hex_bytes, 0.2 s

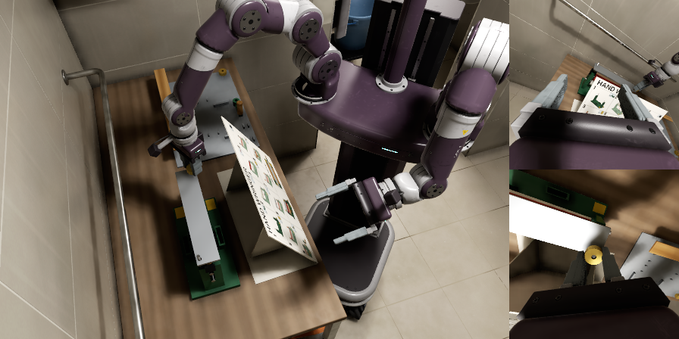R -204 948 731, 1 100 0, -71 1 70, 30. L 143 826 485, -92 32 -22, -32 -34 88, 94. Base. Camera 1170, -2 80 60, 100 3 0

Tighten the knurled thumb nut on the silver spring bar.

800800800800800800C0F800800800800800800000800800800
